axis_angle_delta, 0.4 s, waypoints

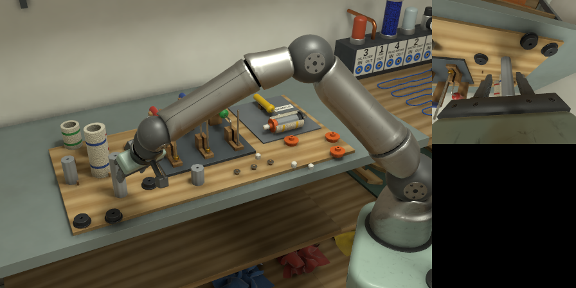R 700 152 114, 53 -29 -80, 48 88 -1, 53. Base. Camera 144 996 825, 30 -79 -54, -94 -35 -1

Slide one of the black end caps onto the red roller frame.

position: 7.7 10.6 -3.1; rotation: 0.02 0.00 1.00 12.7
base: 0.0 0.0 0.0
